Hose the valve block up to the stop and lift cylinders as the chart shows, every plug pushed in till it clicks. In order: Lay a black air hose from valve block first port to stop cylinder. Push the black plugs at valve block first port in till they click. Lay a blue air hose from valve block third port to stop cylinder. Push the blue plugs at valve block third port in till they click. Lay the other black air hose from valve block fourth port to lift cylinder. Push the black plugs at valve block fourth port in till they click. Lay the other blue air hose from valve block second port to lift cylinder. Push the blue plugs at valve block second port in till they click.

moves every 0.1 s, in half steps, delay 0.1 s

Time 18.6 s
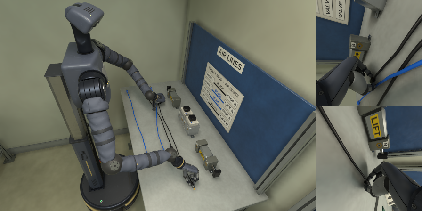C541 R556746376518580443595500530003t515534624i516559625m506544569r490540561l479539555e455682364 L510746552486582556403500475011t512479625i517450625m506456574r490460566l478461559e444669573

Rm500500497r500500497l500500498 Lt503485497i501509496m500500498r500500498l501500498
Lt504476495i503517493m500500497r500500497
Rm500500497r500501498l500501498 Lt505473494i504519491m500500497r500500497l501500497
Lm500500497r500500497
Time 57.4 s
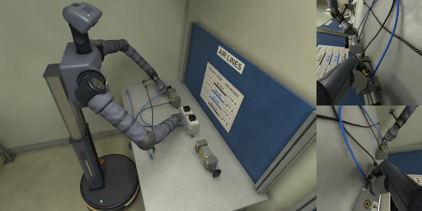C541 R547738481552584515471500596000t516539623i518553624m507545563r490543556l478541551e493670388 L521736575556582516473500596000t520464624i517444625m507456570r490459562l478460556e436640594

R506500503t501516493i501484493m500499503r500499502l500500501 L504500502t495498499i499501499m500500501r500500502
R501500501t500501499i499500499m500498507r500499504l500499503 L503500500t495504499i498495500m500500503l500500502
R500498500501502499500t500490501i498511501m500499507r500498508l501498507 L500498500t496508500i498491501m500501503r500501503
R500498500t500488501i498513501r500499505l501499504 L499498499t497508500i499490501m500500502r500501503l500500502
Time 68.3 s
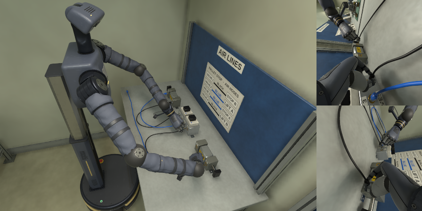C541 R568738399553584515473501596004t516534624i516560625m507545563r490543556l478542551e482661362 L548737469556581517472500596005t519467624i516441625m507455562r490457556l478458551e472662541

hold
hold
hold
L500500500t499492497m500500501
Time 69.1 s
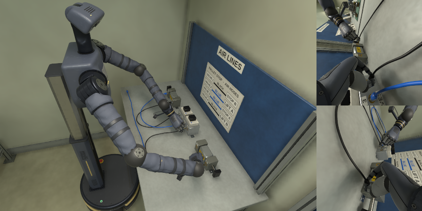C541 R568738399553584515473501596004t516534624i516560625m507545563r490543556l478542551e482661362 L548737469556581517472500596005t517468623i516441625m507455563r490457556l478458551e472662541

R507498505t499508498 L506504492
R507500505 L509504495
R508500503 L510502502500502500500
R510498502500496503500 L510498505498506504500
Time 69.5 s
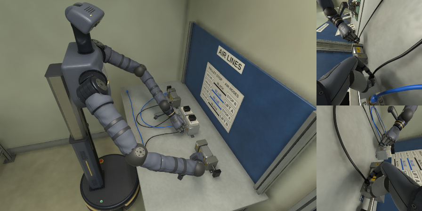C541 R569738400553584515473501596004t515533624i516560625m507545563r490543556l478542551e484662363 L550738468557581516472500596005t517468623i516441625m507455563r490457556l478458551e473662539

R513496502500494506500 L507496505498508507500t500493498
R511496501498492507500 L505496506498510510500t500492498i501509497
R508496500497492508500 L507496510495510510500i501508498
R507496502t500510497i502490497 L508494512497506506500i501509497
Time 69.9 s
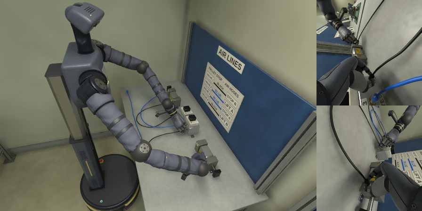C541 R571737400548586516467500595004t516533624i516560625m507545563r490543556l478542551e489661369 L551737469553584511479500598005t517468624i516441625m507455563r490457556l478458551e479652537

Rt500512496i502488496 Lt500490497i502511496
Rt500514495i502486495 Lt500488497i502513496
Rt500516495i502484495 Lt500486496i502514495
Rt501521493i504479492 Lt500481493i503519492
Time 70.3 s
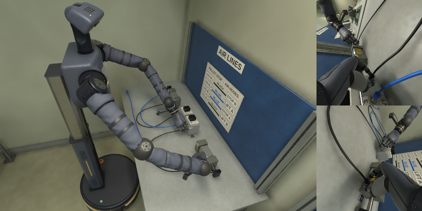C541 R571737400547587516467500594003t516534624i516560625m507545563r490543556l478542551e490661369 L551737469552585510480501598004t517467624i516441625m507455563r490457556l478458551e480650537

R504502502t502528488i506471486 L506502503t502472488i506528486
R506502503t502529487i505470485 Lt502471487i506529486
R508500506t502530487i505470485 L508502506t502471487
R511500506 L514502509i506529485
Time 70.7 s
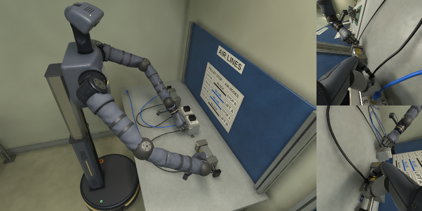C541 R572737400547587516467500594003t516535624i516559625m507545563r490543556l478542551e490661370 L551737469552585510480501598003t517466623i516441625m507455563r490457556l478458551e480649536

R515500508 L518502511i506530485
R518500508 L519502512
hold
R513500505 L515502511
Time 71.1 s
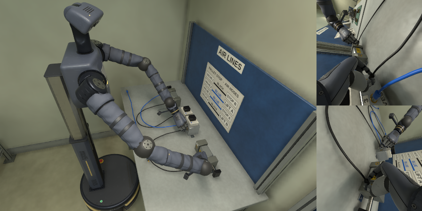C541 R572737400547587516467500594002t517535624i516559625m507545563r490543556l478542551e492661372 L553737470552585509480501598003t518466623i516441625m507455563r490457556l478458551e482647534

hold
Lt500472488
L512502510
Rt500523491i505476490 Lt499478492i504523490
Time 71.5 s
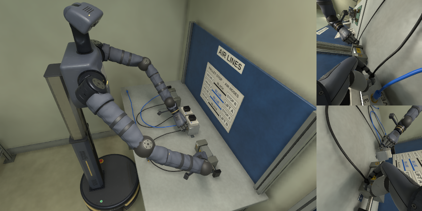C541 R572737400547587516467500594002t517535624i516559625m507545563r490543556l478542551e492661373 L553737470552585509480501598003t518466623i516441625m507455563r490457556l478458551e482646534

R507500502t500508498i502492498 L507504505t499492498i501508498
R501500501t500499500i500501500 L503504500t500501500i500499500
R500502500t500498500i500502500 L499504499501498499500t500502500i500498500
R496502498500502497500t499497500i499503500 L493502498502496496500t500502500i500498500
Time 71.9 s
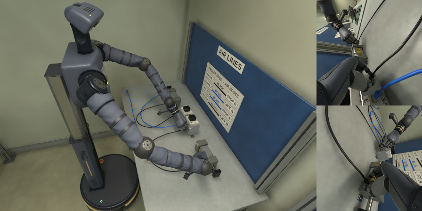C541 R573737400547587516467500594006t518532624i516561626m507545563r490543556l478542551e491661371 L553737470552585510480500598006t518468624i516439626m507455563r490457556l478458551e480649535

R489502497502504496500t500498500 L486504497502494496500
R482504495503506494500t500501500i500499500 L483504496502492493500t497500501m499501508r500502507l501502506
R480506493503506494500t499501500m500500502r500499502l500499501 L482504492502492493500i499500500
R480504493503506494500t498504500i501495500m499499512r500497510l501497509 L485504495502492493500t498497500i500505500m500501509r500502509l501502507
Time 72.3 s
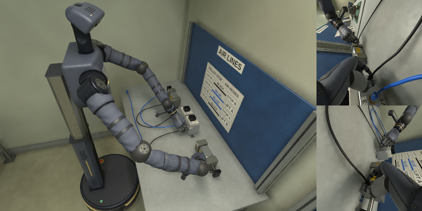C541 R570738399551585516471500596007t517532624i515562626m507545563r490543556l478542551e486662366 L550738469555582514474500597007t516469625i516438626m506456569r490459561l479460556e474659540

Rt498505500i501494500 L492502497500496494500t499494500i500506500m500500505
R500502500i501494500 L500502503500498497500i501507500
R503500503t499504500i500494500m500500502 L501500501t500495500i501506500
Rt500501500i500498500 L499500501t500499499i501503499
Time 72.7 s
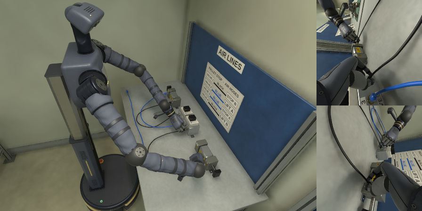C541 R568738399552584516472499596000t515535625i516557626m506544574r490540566l479539560e483662364 L549738468556581516472500596000t515464625i516444627m506456574r490460566l479461559e472663540

Rt501510497i502489496m500500498r500500499l500500499 L501500501t501487496i502514495m500500499r500500498l500500499
R504500502t502523492i504477490m500500497r500500497l500500497 L504502502t502476491i504524489m500500497r500500497l500500497
R506500503t503530487i505470485m500500497l501500497 L506500503t503470487i506530485
R508498503i505471485m500500497r500500497 L508498506m500500497r500500497l501499497
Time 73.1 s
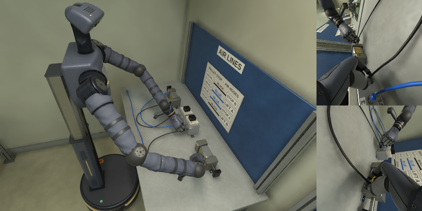C541 R568738399552584516472499596000t516538624i517554626m506544572r490540563l479539557e484662364 L549738468556581516473500596000t516462624i517446626m506456571r490460563l479461557e472663540

R513498505m500500497r500500497l501501497 L514498509m500500497r500500497
R517498506m500500497 L519498512m500500497l501499498
R524496508m500500497r500500497l500500498 L526500514m500500497r500499497l500500498
R528496510m500500497r500501497l500500498 L532500517m500500497l500500498
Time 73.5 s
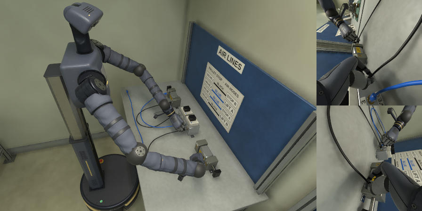C541 R569738399551584516472499596000t516538624i517553625m506544568r490540560l479540554e485663366 L549738469556581515473501596000t516462624i517447626m506456568r490459560l479460554e473662540

R532498514 L536500521m500500497r500499497l500500498
R533498516m500500497r500501498l500501498 L537500526
R533496516 L533502521m500500497r500499498l500499498
R526498511
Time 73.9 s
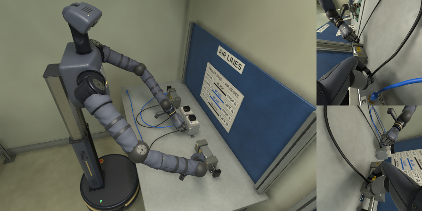C541 R570738399551585516472499596000t517538624i517553625m506544564r490541557l479540552e487663368 L550738469556582514474501596000t516462624i517447626m506456564r490458557l478459552e474660539

Rm500501498r499501499l500501499
Lm500499499r500499499
R525498510 L530500521
R518498508r500502499 L521500514
R508500503t502528487i505473486r500501500 L511502506t502473488i505528486
